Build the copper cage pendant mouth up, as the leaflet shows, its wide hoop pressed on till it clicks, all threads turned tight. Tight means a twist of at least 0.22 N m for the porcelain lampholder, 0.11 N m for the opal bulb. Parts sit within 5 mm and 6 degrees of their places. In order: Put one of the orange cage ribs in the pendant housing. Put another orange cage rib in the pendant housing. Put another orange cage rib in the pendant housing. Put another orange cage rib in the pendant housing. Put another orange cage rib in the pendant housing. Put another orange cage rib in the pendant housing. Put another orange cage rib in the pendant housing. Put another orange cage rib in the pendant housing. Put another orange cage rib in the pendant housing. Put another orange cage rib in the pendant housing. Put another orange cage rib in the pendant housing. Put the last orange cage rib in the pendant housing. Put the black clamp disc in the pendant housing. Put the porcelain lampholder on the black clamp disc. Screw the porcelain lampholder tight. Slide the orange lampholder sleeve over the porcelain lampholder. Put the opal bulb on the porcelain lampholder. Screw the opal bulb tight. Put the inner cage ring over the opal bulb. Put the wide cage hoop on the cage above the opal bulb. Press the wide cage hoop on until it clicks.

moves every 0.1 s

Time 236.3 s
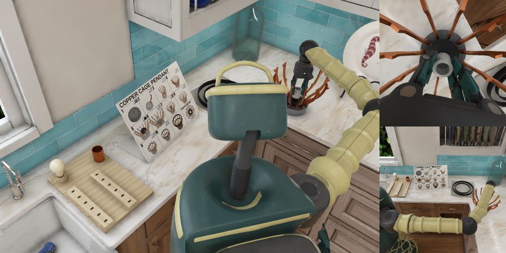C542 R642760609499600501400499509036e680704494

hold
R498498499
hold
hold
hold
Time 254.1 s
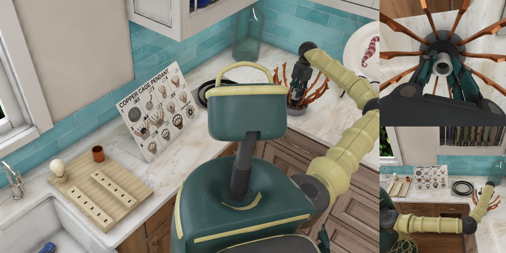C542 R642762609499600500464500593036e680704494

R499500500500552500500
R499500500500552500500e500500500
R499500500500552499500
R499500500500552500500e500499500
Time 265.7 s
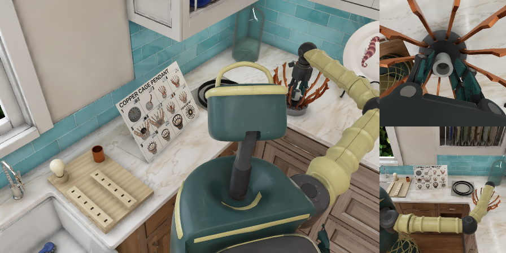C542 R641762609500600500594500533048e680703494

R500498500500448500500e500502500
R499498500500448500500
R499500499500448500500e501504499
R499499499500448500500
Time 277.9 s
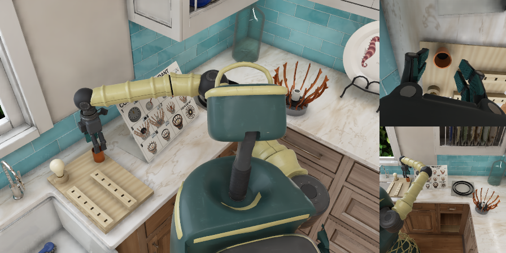C542 R407760506499600500561500421070e527689513

R500504499
R500509499
R500515500e497510501
R500520500e498514502
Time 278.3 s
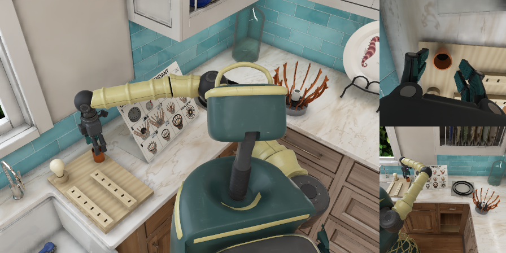C542 R407763505499600500561500421070e527691514

R500522500e498514502
R500519500e498510501
R500514499e497506500
R500509499e498504500
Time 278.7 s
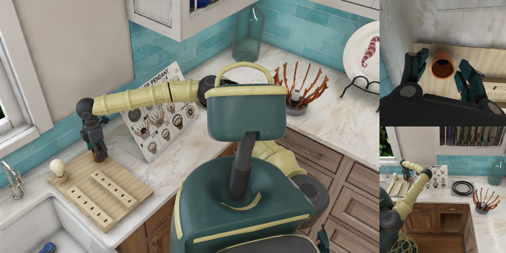C542 R407772505500600500561500421070e526696514

R500504500e498502500
Re499501500
hold
R500500500500500500460
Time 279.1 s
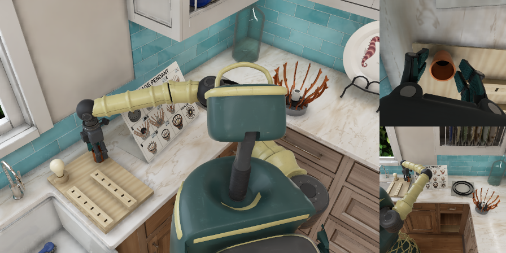C542 R407773505500600500561500421070e526696514

R500500500500500500460
R500500500500500500460
R500500499500500500460
R500499499500500500490
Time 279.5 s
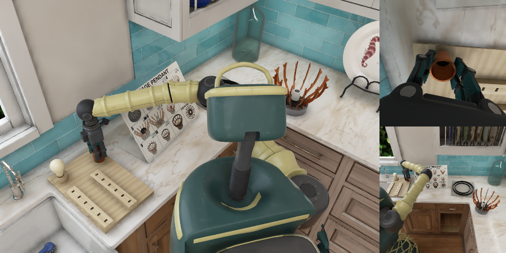C542 R407773505500600500561500421046e526696514

R500499500500500500490
R500500500500500500490
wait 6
R500494500
R500488500
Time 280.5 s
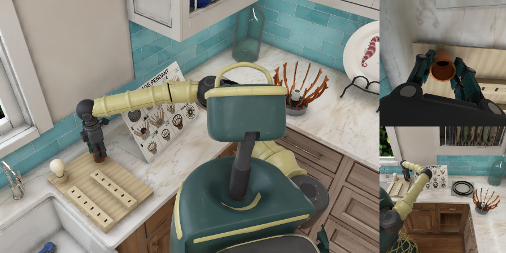C542 R407772505500600500561500421046e526696514

R501479500e502491500
R501472500e502490500
R500470500e501485498
R500473500e499485497
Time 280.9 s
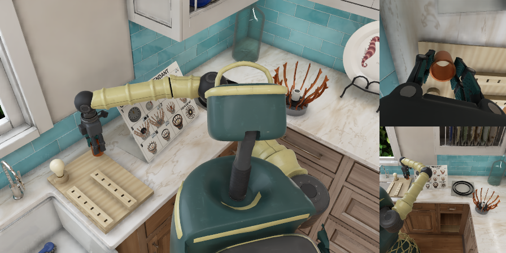C542 R407761505499600500561500421046e527691514

R500479499e500490498
R500487500e500494499
R500494500e499496499
Re499500500
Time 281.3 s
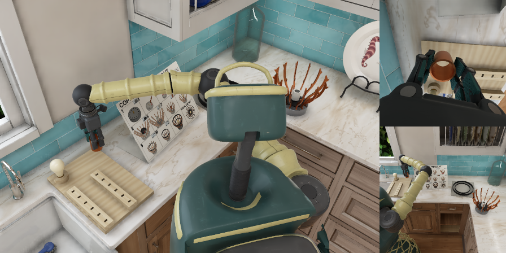C542 R407755505500600500561500421046e527687513

hold
hold
R506497498
R514493496
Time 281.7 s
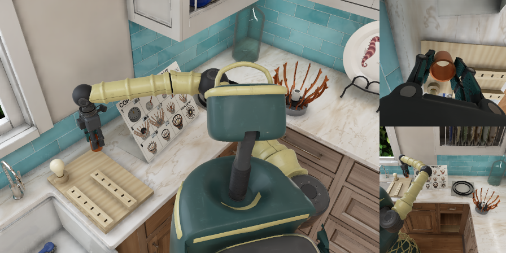C542 R408755505500600500561500421046e528687513

R527487493500499500500e524488509
R538483490e536488513
R550479491e546485515
R558477493499499499500e554481514
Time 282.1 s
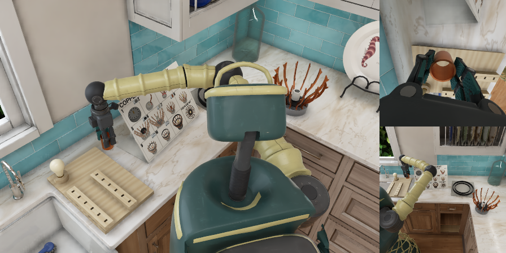C542 R423748502499600501561501421046e543681519

R563477497e559483513
R564478503e561486511
R563480510e562489508
R562481514499499499500e562492505
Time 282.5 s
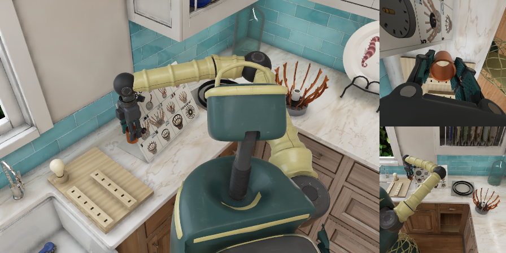C542 R447740503499600501562501422046e569675524

R562482517e564495503
R562483519e563496500
R562485522e562498497
R561486524e561499494
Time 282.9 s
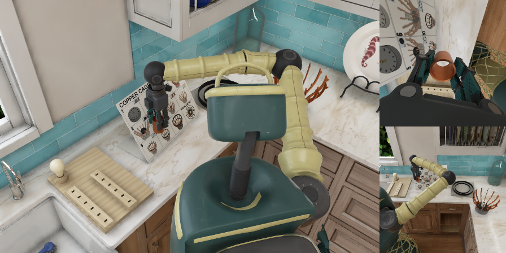C542 R477732512499600501563501422046e597673525

R560486526e560501491
R560486526e559502488
R560487527e557504486
R560487528e555504484
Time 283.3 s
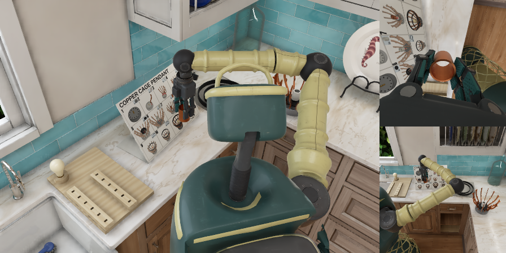C542 R503726524499600501563501422046e623674521

R559488529e552506483
R559489529e549506481
R559489529e547508480
R559489530e544508479
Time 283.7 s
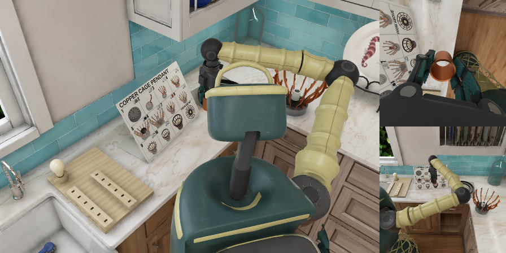C542 R528722537499600500563501422046e646677513

R559490531e540509479
R559490531e538509478
R559491531e533508479
R559491531e530508480
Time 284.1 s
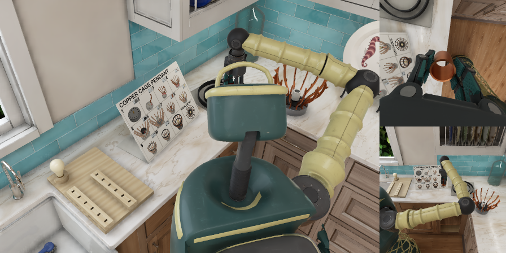C542 R553717551499600500563501422046e662681504

R559492531500501499500e527508481
R558494532e524508482
R558495533e522509483
R559496533e518506485
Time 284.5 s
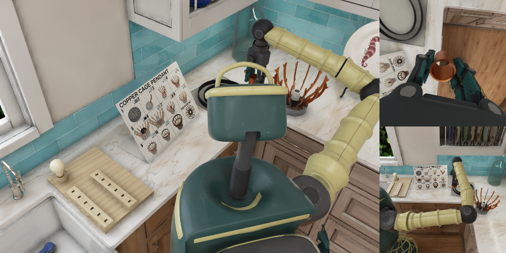C542 R578715565499600500562501422046e673685496

R559498533e516505486
R558500533e513507489
R557502533e510507492
R557506534e507507495
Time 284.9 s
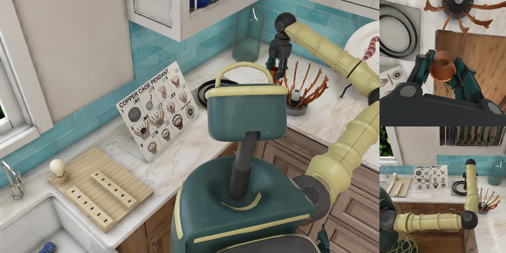C542 R603715580499600500562500422046e679688491

R556511534e506506495
R554518534e503508499
R550526534e501509501
R545534533e500512502
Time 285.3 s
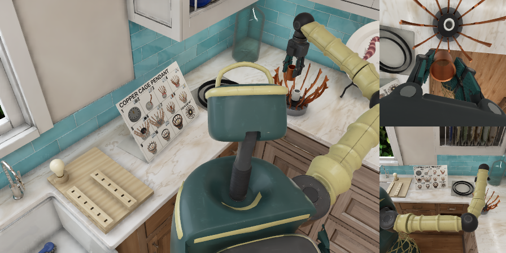C542 R626722595499600500562500422046e681691491

R538540530e498514505
R531543526e497515506
R522540520
R514535513501501499500
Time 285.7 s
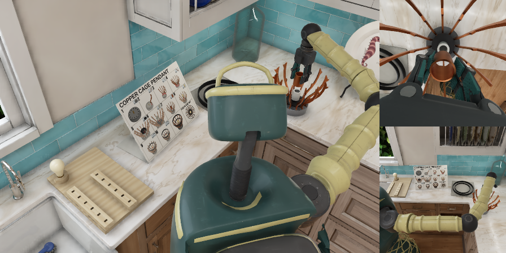C542 R640740607500600500562500422046e679697494

R507525507
R502516502
R500506500
R499501499
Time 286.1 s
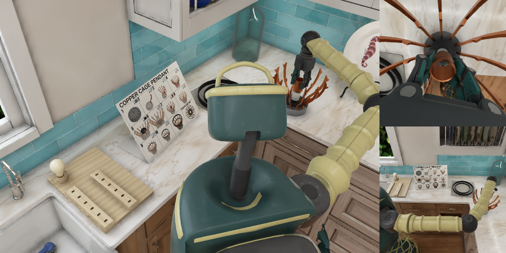C542 R642748609500600500561500421046e679699494

hold
hold
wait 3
R498498499
hold
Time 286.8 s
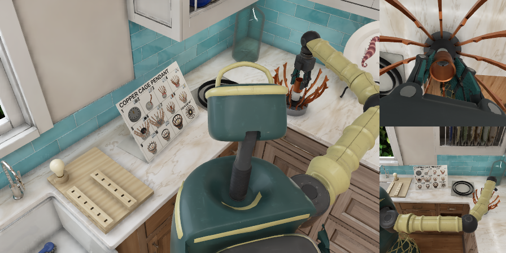C542 R642748609500600500561500421046e679699494

hold
hold
R499500499
R499502499
R499503499
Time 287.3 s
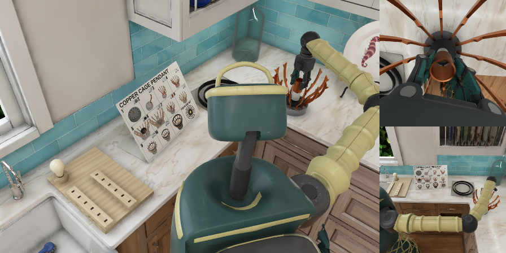C542 R641749608500600500561500421046e679699494

R499503500
R499504500
R499504499
R499504499
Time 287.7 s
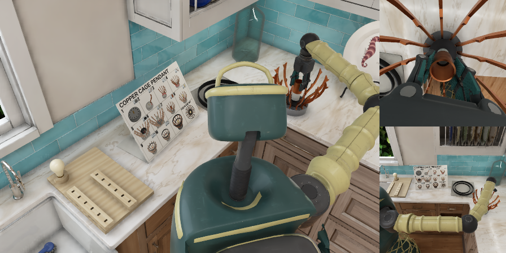C542 R641751608500600500561500421046e679699494

R499504499
R499505499
R499505499
R499504500
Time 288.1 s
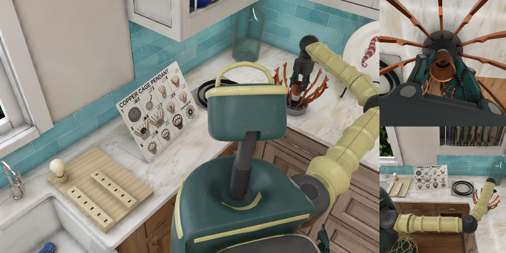C542 R641754608500600500561500421046e679700494

R499504500
R499504499e501507500
R499504499e501506500
R499504500
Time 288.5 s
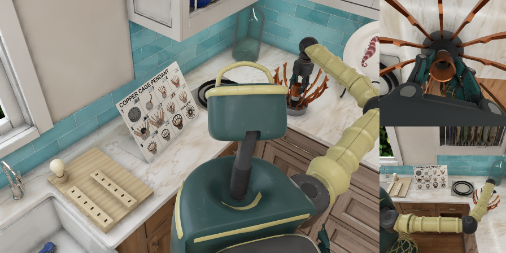C542 R641756608500600500561500421046e680702494

R499504500
R499504499
R499504499501500500500
R499504499
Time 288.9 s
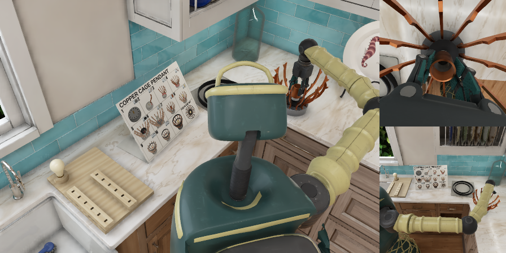C542 R641758608500600501561501421046e680702494

R499504499
R499504500
R499504500
R499504500
